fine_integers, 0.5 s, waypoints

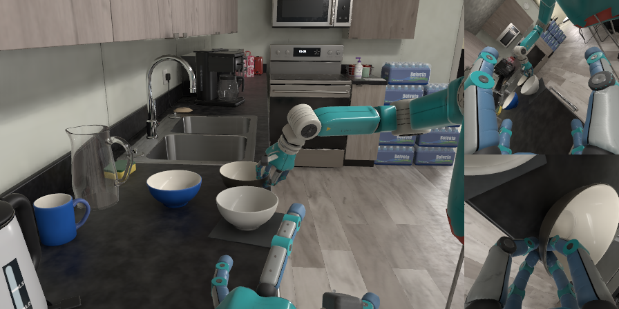R 420 -563 57, 42 -29 -86, 9 -93 35, 12, tips 0 -14 123, 11 0 123, 0 11 124, -13 0 124. L 401 103 221, -35 -93 -7, -94 35 1, 126, tips 0 73 123, 73 0 123, 0 -73 123, -73 0 123. Camera 433 417 456, 8 -95 -31, -100 -8 0
42011,-56286,5667,27390,2269,5836,1208,0,-1415,12276,1121,0,12283,0,1133,12353,-1298,0,12401,40079,10299,22102,9874,-14096,9048,12610,0,7274,12311,7282,0,12307,0,-7282,12307,-7282,0,12307

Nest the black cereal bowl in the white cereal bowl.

42013,-56278,6648,27276,2517,5957,20,0,248,11270,-1149,0,10769,0,-1233,10739,1468,0,10544,40066,10306,22106,9871,-14102,9052,12610,0,7274,12311,7282,0,12307,0,-7282,12307,-7282,0,12307
